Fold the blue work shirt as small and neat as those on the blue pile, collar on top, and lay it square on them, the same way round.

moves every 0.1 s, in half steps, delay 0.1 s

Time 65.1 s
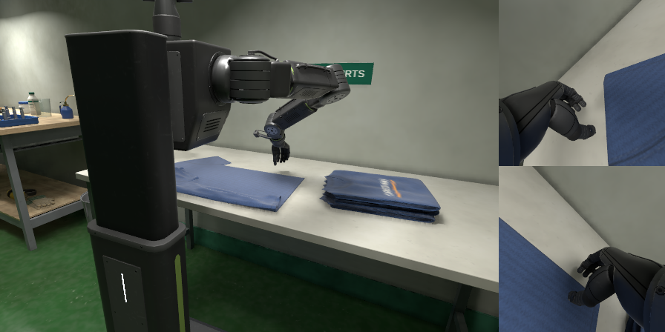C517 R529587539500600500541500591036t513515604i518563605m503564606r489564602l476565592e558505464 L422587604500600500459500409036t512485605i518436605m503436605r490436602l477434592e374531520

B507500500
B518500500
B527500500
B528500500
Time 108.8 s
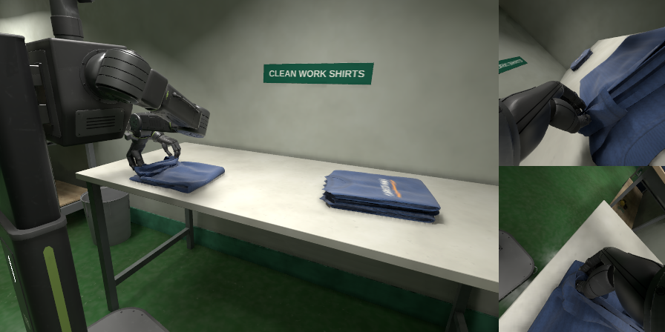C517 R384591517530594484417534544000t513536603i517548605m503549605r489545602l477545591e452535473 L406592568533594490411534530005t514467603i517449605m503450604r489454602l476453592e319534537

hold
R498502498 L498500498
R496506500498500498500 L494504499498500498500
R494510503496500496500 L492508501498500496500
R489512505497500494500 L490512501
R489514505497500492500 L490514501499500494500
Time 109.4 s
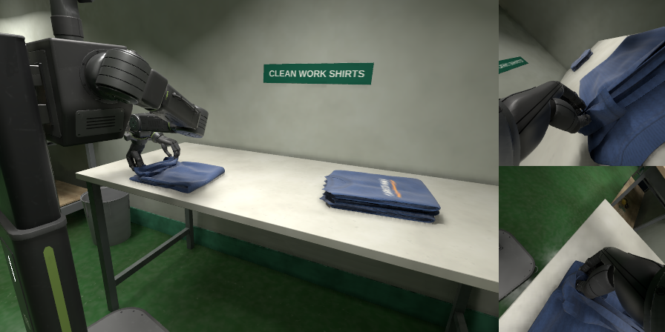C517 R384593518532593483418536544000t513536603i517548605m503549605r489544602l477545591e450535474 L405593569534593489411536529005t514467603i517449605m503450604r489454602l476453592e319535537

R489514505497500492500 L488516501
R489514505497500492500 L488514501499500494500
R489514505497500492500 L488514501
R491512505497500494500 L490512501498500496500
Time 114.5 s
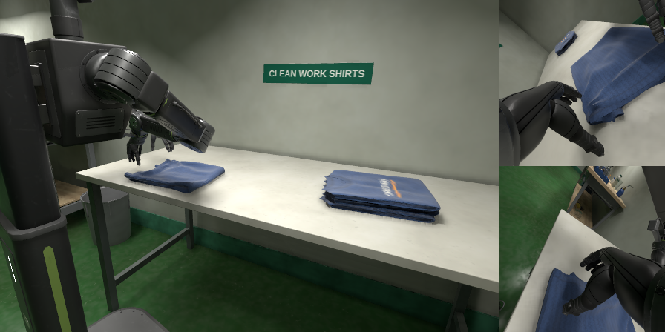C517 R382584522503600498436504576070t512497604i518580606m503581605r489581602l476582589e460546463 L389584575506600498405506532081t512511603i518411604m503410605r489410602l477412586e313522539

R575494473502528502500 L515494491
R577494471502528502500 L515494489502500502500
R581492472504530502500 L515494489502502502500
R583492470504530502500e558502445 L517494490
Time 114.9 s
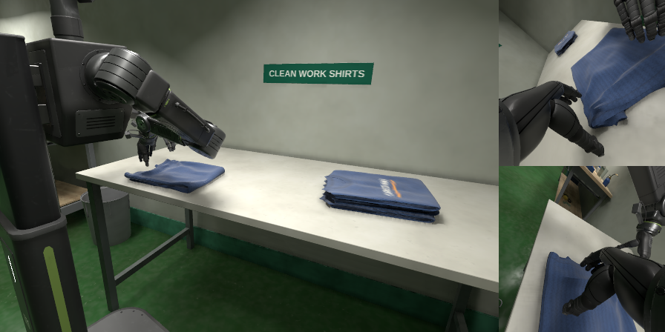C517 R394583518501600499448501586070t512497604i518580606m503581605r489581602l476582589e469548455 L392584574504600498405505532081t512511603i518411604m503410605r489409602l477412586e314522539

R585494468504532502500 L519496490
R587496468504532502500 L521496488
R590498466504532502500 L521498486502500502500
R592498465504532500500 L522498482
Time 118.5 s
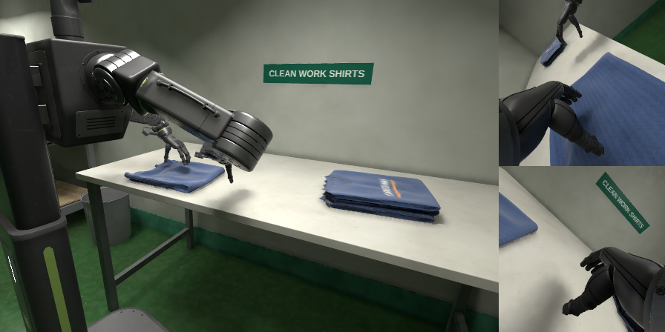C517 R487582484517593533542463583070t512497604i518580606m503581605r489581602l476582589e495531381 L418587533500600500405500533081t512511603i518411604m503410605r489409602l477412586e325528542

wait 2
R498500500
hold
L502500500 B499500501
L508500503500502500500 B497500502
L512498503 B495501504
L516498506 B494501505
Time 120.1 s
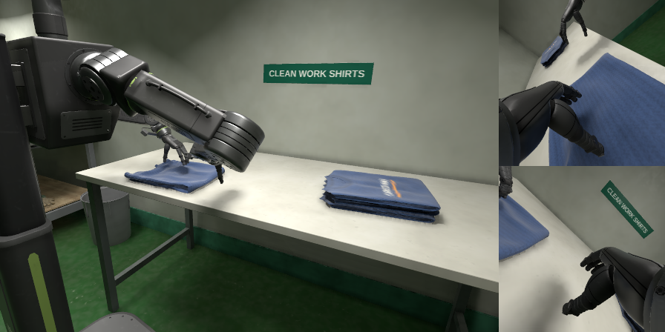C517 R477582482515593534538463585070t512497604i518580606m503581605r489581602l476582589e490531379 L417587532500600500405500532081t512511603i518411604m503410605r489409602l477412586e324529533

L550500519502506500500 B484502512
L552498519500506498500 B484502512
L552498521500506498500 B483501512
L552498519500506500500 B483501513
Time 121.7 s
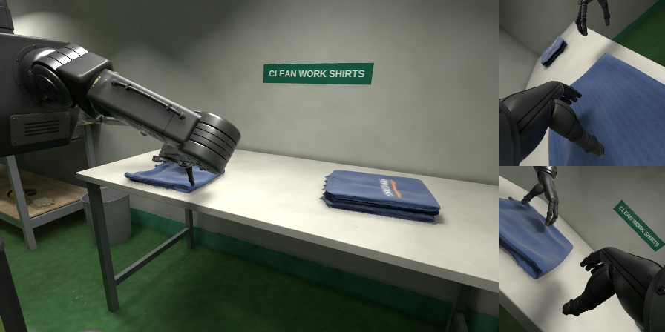C517 R453582475510593536526463589070t512497604i518580606m503581605r489581602l476582589e479531375 L417587532500600500405500532081t512511603i518411604m503410605r489409602l477412586e332531507

L521498508 B493500505
L518498506 B495500504
L512498505 B496501503
L508498503
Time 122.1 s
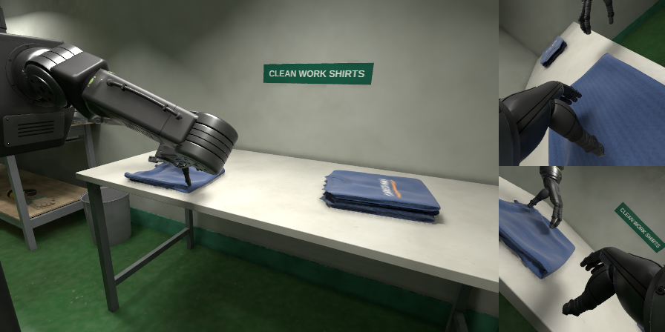C517 R450582474510593536525463589070t512497604i518580606m503581605r489581602l476582589e478531375 L418587532500600499405500532081t512511603i518411604m503410605r489409602l477412586e336531503

hold
hold
hold
hold
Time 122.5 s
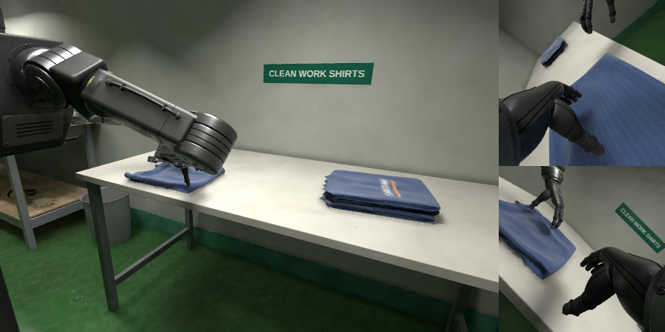C517 R450582474510593536525463589070t512497604i518580606m503581605r489581602l476582589e478531375 L418587533500600500405500532081t512511603i518411604m503410605r489409602l477412586e336530503

hold
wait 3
Lt500502499i500497499m500499499
Lt500509496i500490495m500493497r500497498l500499499
Lt499515492i500487492m500489493r500490494l499494496
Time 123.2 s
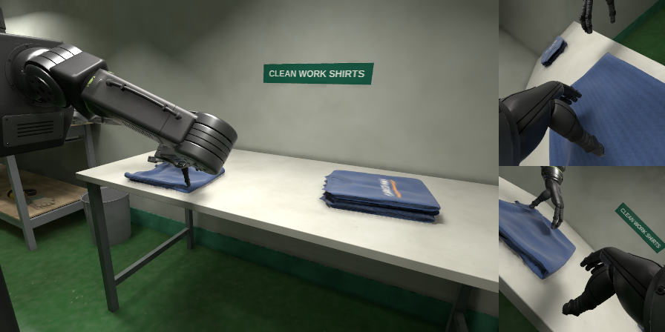C517 R450582474510593536525463589070t512497604i518580606m503581605r489581602l476582589e478531375 L418587533500600500405500532081t512512603i518409603m503410605r489409602l477412586e336530503

Lt498517489i500484488m500484489r500487491l498489491
Lt498512490r500486490l498487489
Lt501506494i500492493m500490492l498488488
Lt501502497r500492494
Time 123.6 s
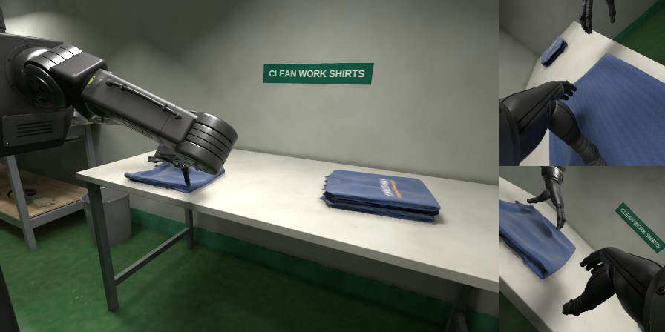C517 R450582474510593536525463589070t512497604i518580606m503581605r489581602l476582589e478531375 L418587533500600500405500532081t511530591i518392592m503393594r489394592l475402578e336530503

hold
Lt501501499l500498497
L498502500
L498508500
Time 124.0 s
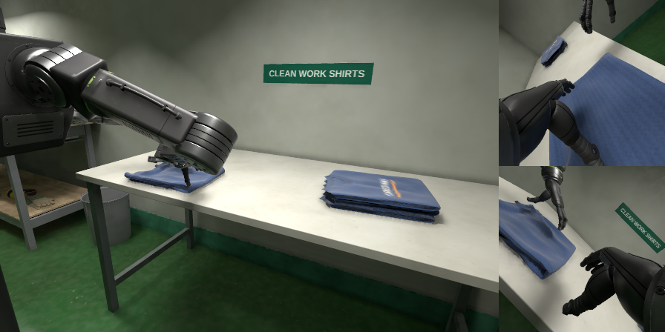C517 R450582474510593536525463589070t512497604i518580606m503581605r489581602l476582589e478531375 L418587533500600500405500532081t512531589i518390589m503389591r489389588l474396571e336530503

L498514500
L496518500
L496522500l499498497
L496524500
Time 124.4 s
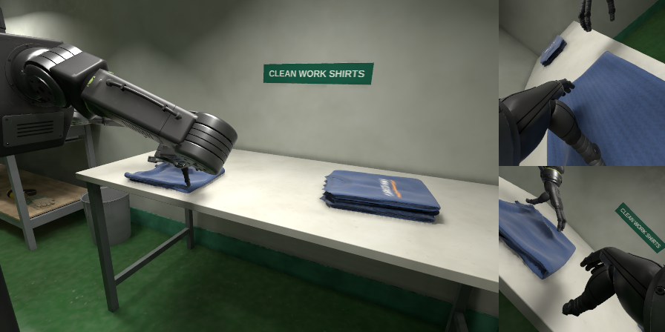C517 R450582474510593536525463589070t512497604i518580606m503581605r489581602l476582589e478531375 L418589533500600499405500532081t513531589i518390589m503389590r489389588l475397572e337532502

L498526500
L498528500
L498530498
L496530500502502500500
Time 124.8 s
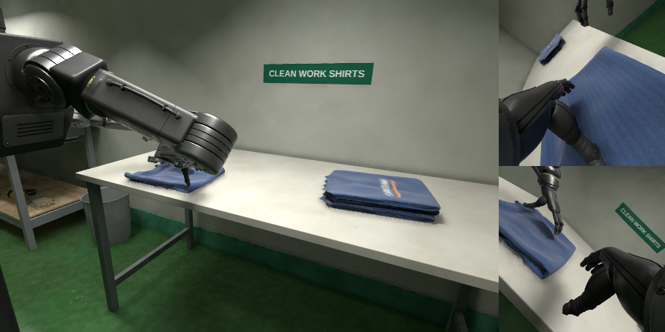C517 R450582474510593536525463589070t512497604i518580606m503581605r489581602l476582589e478531375 L418594533500600499405500532081t513531589i518390589m503389590r489389588l475396572e340533500

L496528500
L496528498
L496526498
L498524498
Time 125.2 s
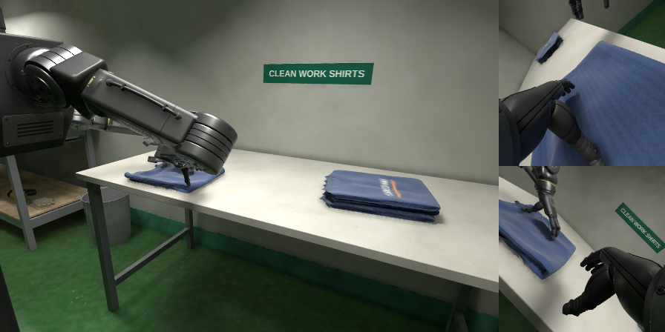C517 R450582474510593536525463589070t512497604i518580606m503581605r489581602l476582589e478531375 L418599533500600500406500533081t513531589i518390589m503389590r489389588l474396572e342535498

L498520498
L498518500
hold
L496506498
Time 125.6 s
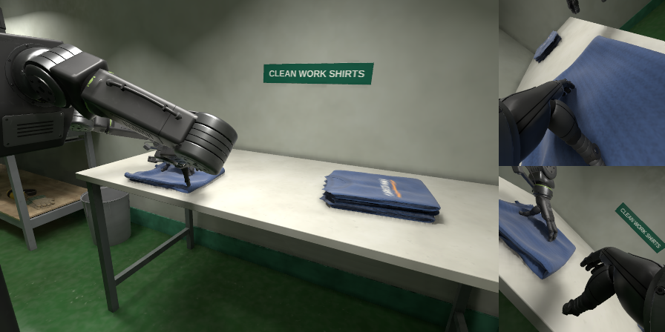C517 R450582474510593536525463589070t512497604i518580606m503581605r489581602l476582589e478531375 L418603533500600500406500533081t513531589i518390589m503389590r489389588l474396571e345536496

L496500498
hold
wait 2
L496498498
L494498497m501500501
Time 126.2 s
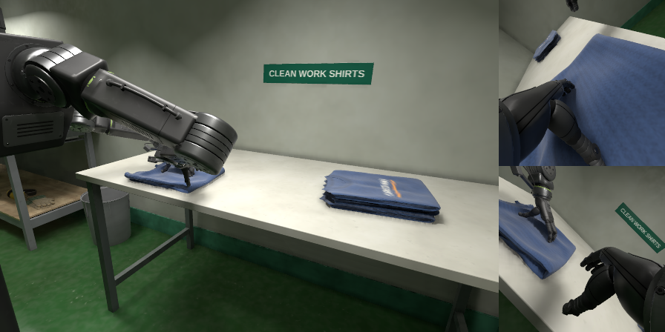C517 R450582474510593536525463589070t512497604i518580606m503581605r489581602l476582589e478531375 L418603533500600500406500533081t513532589i518390589m503389590r489389588l474396571e345536496

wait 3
Lm500501500
hold
hold
L496500498500500498500
hold
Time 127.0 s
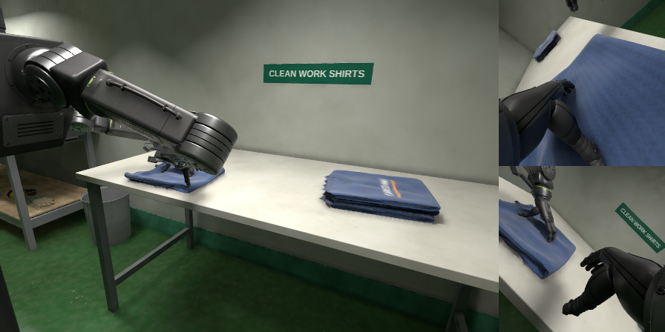C517 R450582474510593536525463589070t512497604i518580606m503581605r489581602l476582589e478531375 L418603533500600500406500533081t513532589i518389589m504389591r489389588l474395570e345536496

L496502498498500496500
L496504498
L496506498
L496504498500500498500
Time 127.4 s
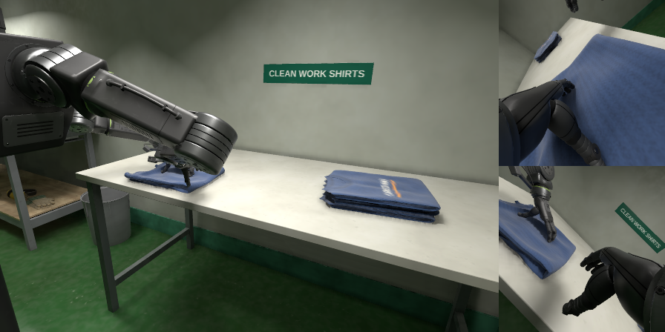C517 R450582474510593536525463589070t512497604i518580606m503581605r489581602l476582589e478531375 L418604533502600500406502533081t513532589i518389589m504389591r489389588l474395570e345537496

L496502498
Li500501501
hold
Lt500499499m500502501
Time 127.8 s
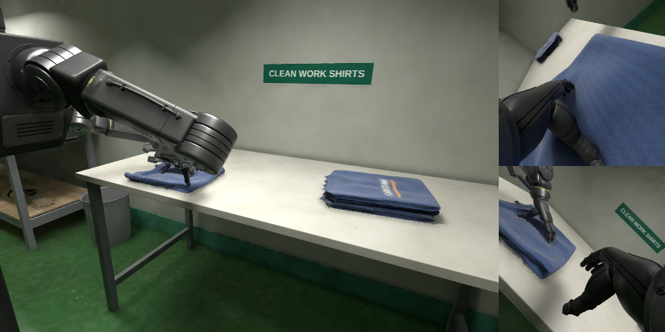C517 R450582474510593536525463589070t512497604i518580606m503581605r489581602l476582589e478531375 L418604533502600500406502533081t513532589i518390589m503389590r489388588l474395570e345537496

hold
hold
hold
hold
L496502498498500498500
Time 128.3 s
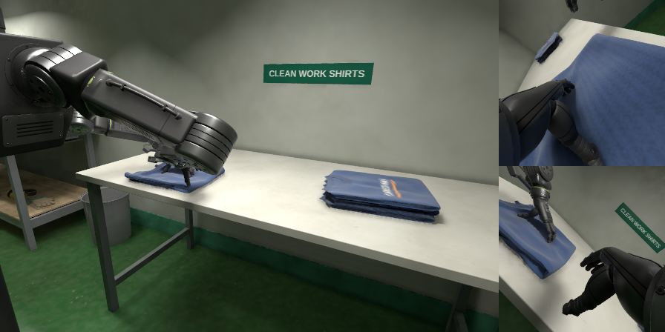C517 R450582474510593536525463589070t512497604i518580606m503581605r489581602l476582589e478531375 L418604533502600500406502533081t512531588i518390589m503389590r489388588l474395570e345537496

L496502498498498496500i500501501
L496502498498496496500
L494502497500494498500t501500501
L494502497500490500500
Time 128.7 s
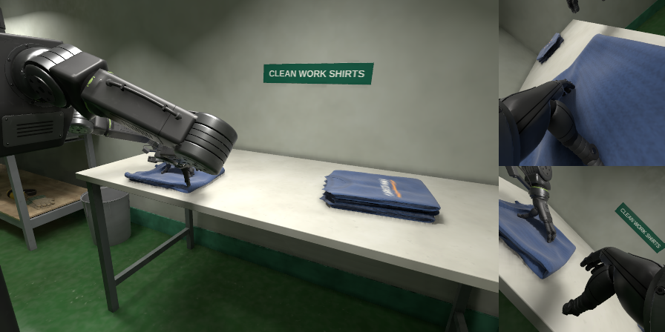C517 R450582474510593536525463589070t512497604i518580606m503581605r489581602l476582589e478531375 L418604533504600499405504532081t512531588i518390590m503389591r489388588l474395570e344538496

L494502497500488500500
L496502498500486500500
L496502496500486500500
L496502496500484498500t503500501
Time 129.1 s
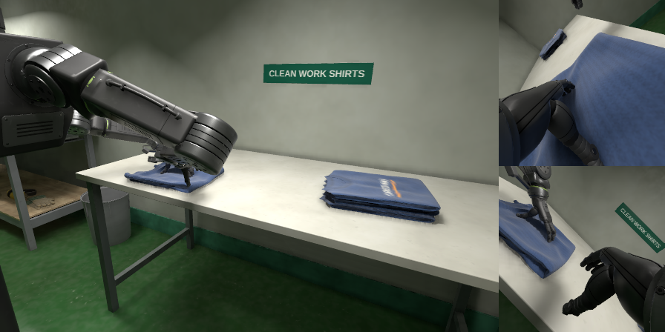C517 R450582474510593536525463589070t512497604i518580606m503581605r489581602l476582589e478531375 L418604533504600500403504525081t511531589i518390590m504390591r489388588l474395570e340539497

L494502495498484498500m499501501
L494502495498482498500
L495502493498482500500
L495504493500480500500t503500500m499501501e475500508
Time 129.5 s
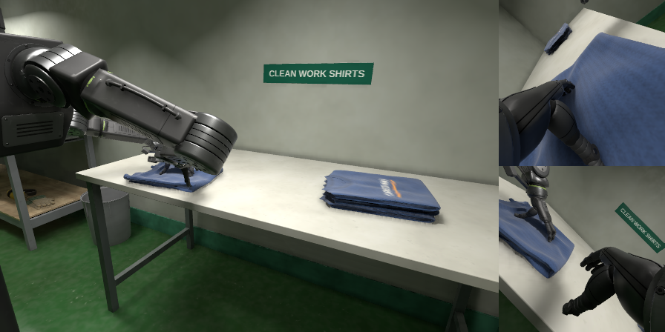C517 R450582474510593536525463589070t512497604i518580606m503581605r489581602l476582589e478531375 L417604533504600499401504516081t512531589i518390590m504390591r489388588l474395570e336540498

L495504493500480498500t504500500i500501500
L495502493500480498500
L495502493500480498500
L495502493500478500500
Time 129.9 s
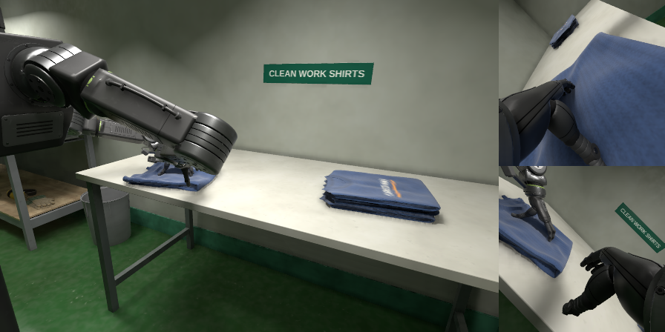C517 R450582474510593536525463589070t512497604i518580606m503581605r489581602l476582589e478531375 L417604532504600500400504506081t514532589i518390590m504390591r489388588l474395570e331539499

L495504491500478500500
L493502491500476498500
L493502491498476498500t501499501
L493502491498476498500i499500500
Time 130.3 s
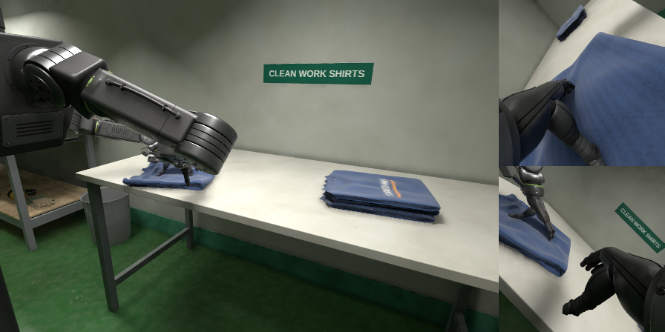C517 R450582474510593536525463589070t512497604i518580606m503581605r489581602l476582589e478531375 L417604531504600501400504493081t514531589i518390590m503390591r489388588l474395570e328539501

L493504489498476500500
L493504489500474500500
L493502489500476498500e485496507
L495502491500482498500m499501500
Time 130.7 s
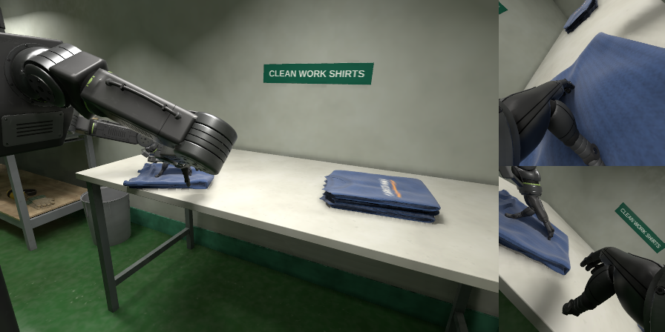C517 R450582474510593536525463589070t512497604i518580606m503581605r489581602l476582589e478531375 L416604530504600501402504480081t513531589i517390589m503389591r489388588l474395570e325539501

Li500500501
hold
hold
Li501500500
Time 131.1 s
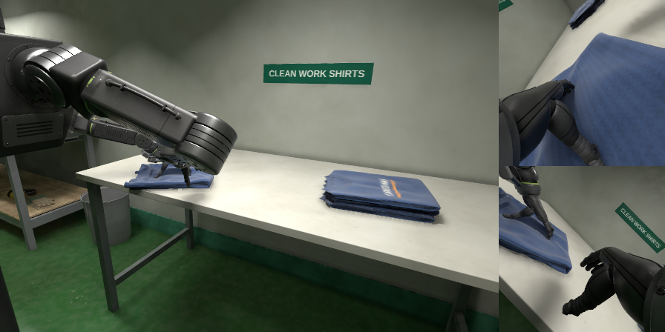C517 R450582474510593536525463589070t512497604i518580606m503581605r489581602l476582589e478531375 L416604529504600501403504476081t513531589i518390590m503389591r489388588l474395570e324538502

hold
L496502498500494498500
L495502493500486498500m500500501
L493502491500478498500
L493504489500474500500
L493504487500474500500
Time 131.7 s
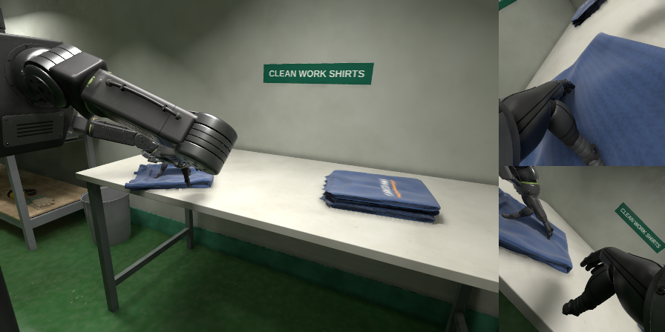C517 R450582474510593536525463589070t512497604i518580606m503581605r489581602l476582589e478531375 L415604528504600501405504469081t513531589i518390590m503389591r489388588l474395570e323539501

L493502487500474500500i500501500
L493502487500472498500
L491502487500472498500m499501500
L491502487500472498500
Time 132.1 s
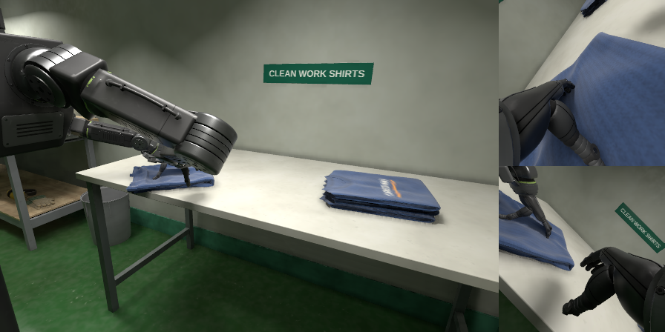C517 R450582474510593536525463589070t512497604i518580606m503581605r489581602l476582589e478531375 L415604526504600502410504456081t513531589i518390589m504389591r489388588l474395570e321542500

L491504487500472500500m499501500
L491502487500472500500i499500501
L493504487502474500500
L493502485502474498500
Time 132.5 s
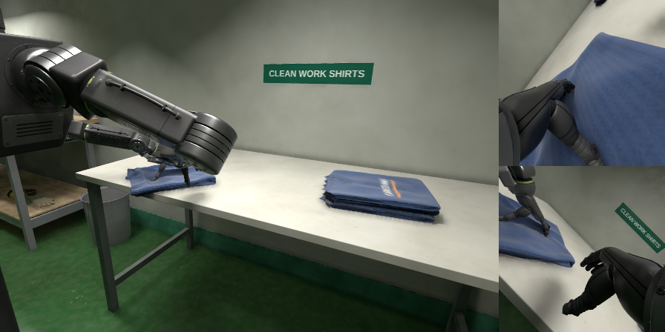C517 R450582474510593536525463589070t512497604i518580606m503581605r489581602l476582589e478531375 L414604525503600502418504443081t513531589i518390590m503389591r489388588l474395570e320545498

L491502485502474498500i500501500
L491504485500474500500
L491504487500474500500m500502500
L493504485500474500500
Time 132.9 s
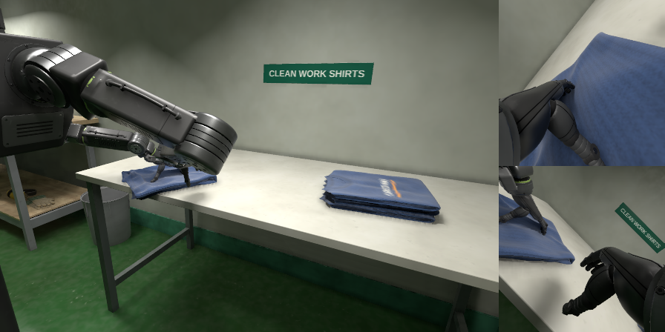C517 R450582474510593536525463589070t512497604i518580606m503581605r489581602l476582589e478531375 L413604523503600503427504432081t513531589i518390590m503389591r489388588l474395570e320548496

L493502485500476498500
L493502487502476498500m500501501
L491502487502476498500
L491502487502476500500e507510491
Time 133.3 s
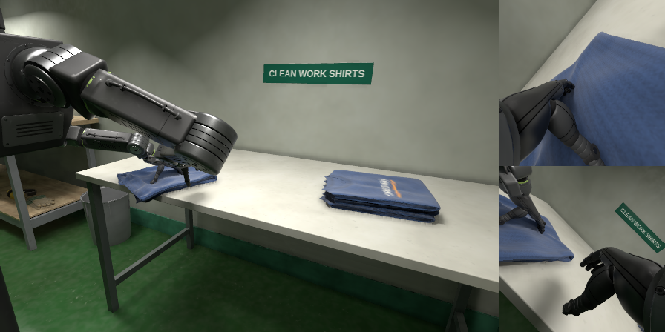C517 R450582474510593536525463589070t512497604i518580606m503581605r489581602l476582589e478531375 L412604521503600503436504423081t513531589i518390589m503390590r489388588l474395570e321550494

L491502487500478500500e507508493
L493502487500480500500m500500501e509508493
L493502487500480498500e509510491
L493502487502480500500
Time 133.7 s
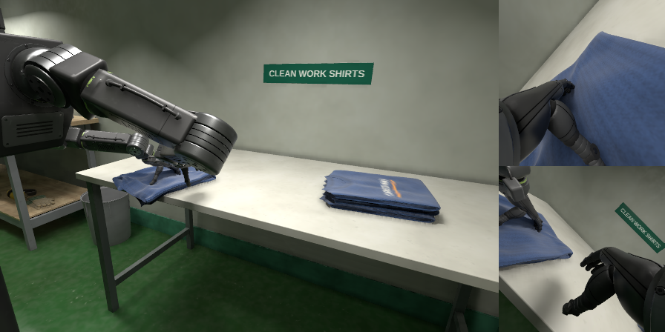C517 R450582474510593536525463589070t512497604i518580606m503581605r489581602l476582589e478531375 L411604519502600503446504416081t513531589i518390589m504389591r489388588l474395570e322552493

L493502487502480500500
L493502489502482500500m499501501
L493502489500482500500
L495502489500484500500
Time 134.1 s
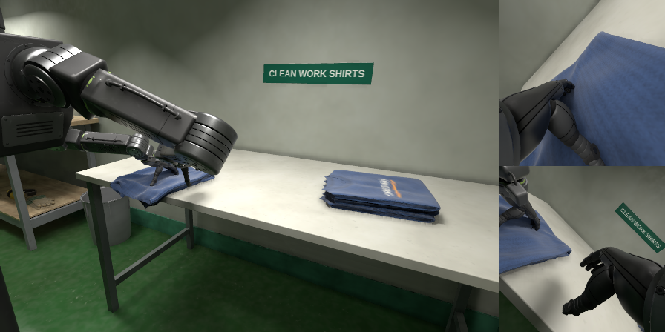C517 R450582474510593536525463589070t512497604i518580606m503581605r489581602l476582589e478531375 L410604517502600504455504411081t513531589i518390589m504389591r489388588l474395570e323553492

L495504489500484498500
L495504489500486498500i500500501m499501500
L493502491502486500500
L495502493502488500500
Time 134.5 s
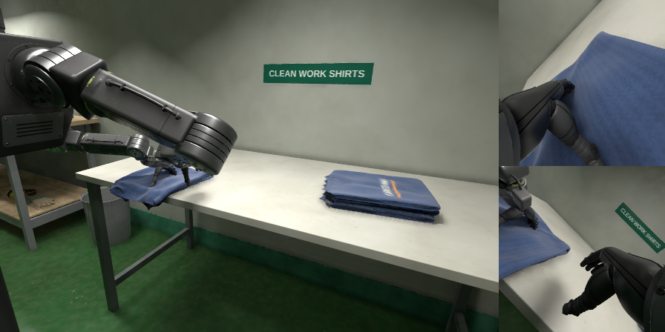C517 R450582474510593536525463589070t512497604i518580606m503581605r489581602l476582589e478531375 L410604516502600504462504408081t513531589i518390590m503389591r489388588l474395570e324554490

hold
hold
hold
hold
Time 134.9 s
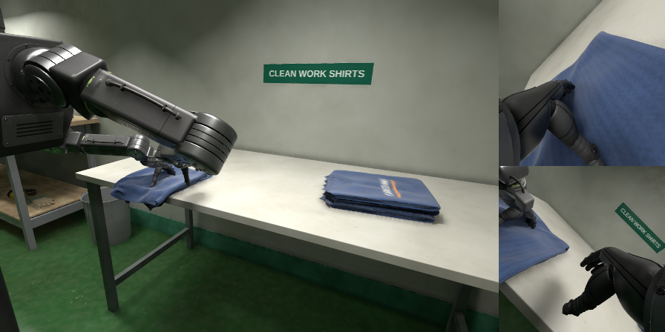C517 R450582474510593536525463589070t512497604i518580606m503581605r489581602l476582589e478531375 L409604516501600504466504406081t513531589i518390590m503389591r489388588l474395570e324555490

Lt501500501
hold
Li499501500
hold
L498498498i500501499
L498488498
L498474498
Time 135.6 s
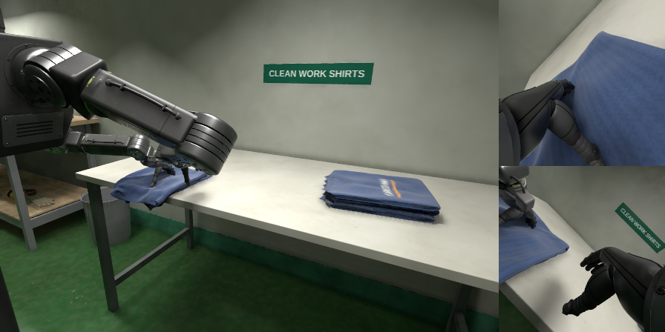C517 R450582474510593536525463589070t512497604i518580606m503581605r489581602l476582589e478531375 L409604516501600504466504406081t513531589i517391590m503390591r489388588l474395570e324555490

L498464500i500499500e498480518
L498456498502502498500t500500499m500499500e499458536
L496454498e499438550
L492452497502504498500t499500499e497428554
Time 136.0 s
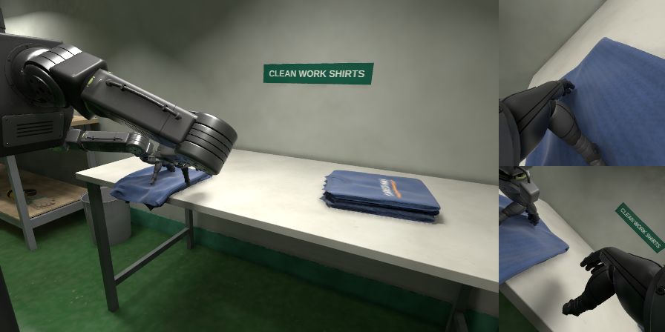C517 R450582474510593536525463589070t512497604i518580606m503581605r489581602l476582589e478531375 L409599515502600505466505406081t514531589i517390589m503389591r489388588l474395570e324549494

L488454497502504498500m501500500e495428550
L484458494504506498500e492434541
L484462494e493440535
L484468494502504500500e491452527
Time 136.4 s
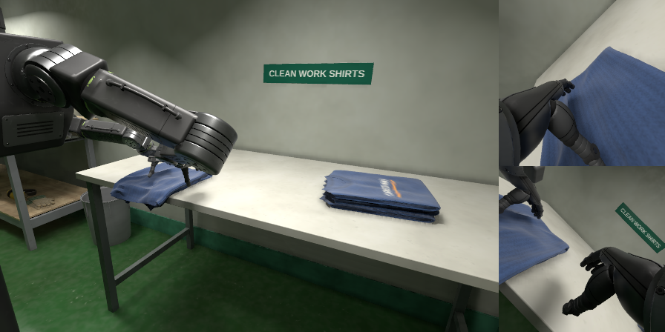C517 R450582474510593536525463589070t512497604i518580606m503581605r489581602l476582589e478531375 L408592515503600507463508407081t513531589i517390589m504389591r489388588l474395570e322539502

L484474494502504500500e492464519
L486482495e493476513
Le495486508
hold
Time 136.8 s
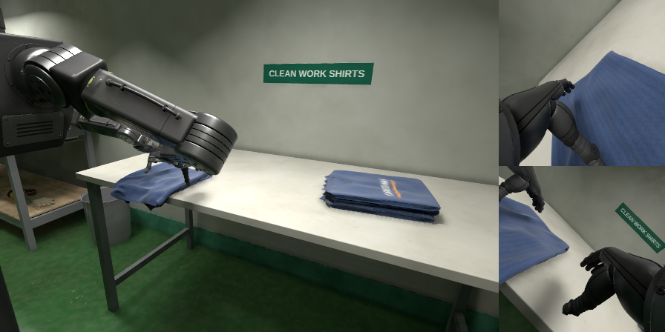C517 R450582474510593536525463589070t512497604i518580606m503581605r489581602l476582589e478531375 L406588514504600508461509408081t513531589i517390589m504389591r489388588l474395570e321534504

hold
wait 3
Lt500500501i500501501
Lt500496505i500506506m500503503r500502501
Lt501490509i500512510m500510507r500507506l500502503
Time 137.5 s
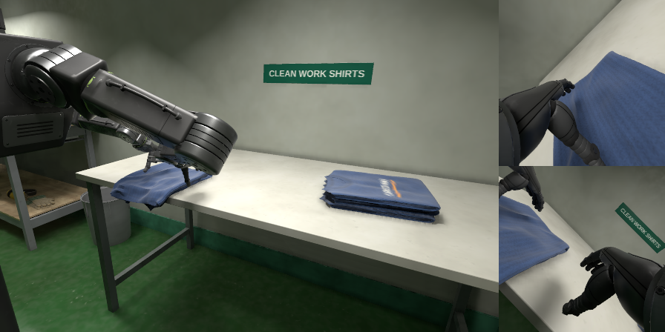C517 R450582474510593536525463589070t512497604i518580606m503581605r489581602l476582589e478531375 L406587514503600508461509408081t513531589i517390590m504389591r489389588l474395570e321534505

Lt500485511i500517512m500515511r500514511l500505506
Lt502484509m500516510r500515511l502512512
Lt502489506i500510505m500512507l502514512
Lt500494503r500509505
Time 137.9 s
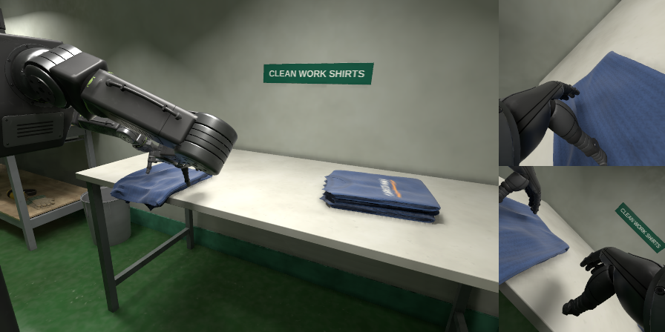C517 R450582474510593536525463589070t512497604i518580606m503581605r489581602l476582589e478531375 L406587514503600508461509408081t514515601i517407603m504406603r489403599l475404580e321534505

hold
Lt498499500
Lr500501500l500501501 B496500500
B483500500
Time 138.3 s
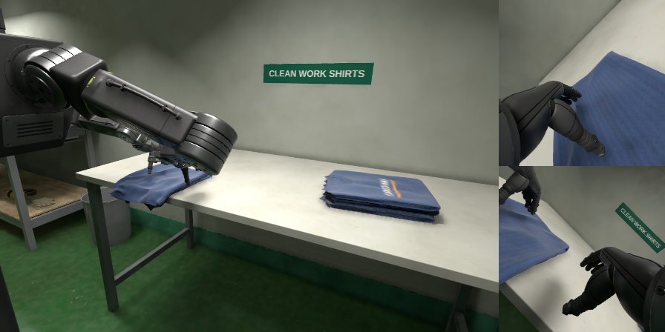C517 R450582474510593536525463589070t512497604i518580606m503581605r489581602l476582589e478531374 L406588514503600508461509408081t513511603i517411604m504410605r489410602l476411585e321534504

B467500500
B456500499
B452500499
B456500499
